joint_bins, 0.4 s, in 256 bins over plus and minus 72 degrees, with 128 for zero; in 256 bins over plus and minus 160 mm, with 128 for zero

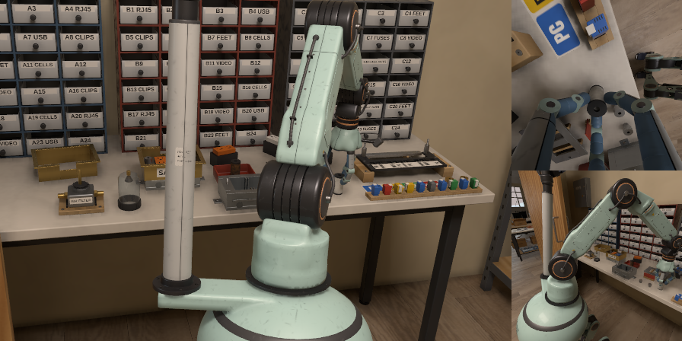R joints 20 28 95 5 47 -163, 472 -172 50, -1 1 -100, -77 64 1, 26, tips 0 -20 146, 18 10 147, -19 11 146. Torso joints 155. Base. Camera -1046 99 740, 91 -2 -41, 0 -100 6

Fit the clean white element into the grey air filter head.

128 128 128 128 128 126 12 128 133 123 118 123 121 136 122 121 128 128 128 128
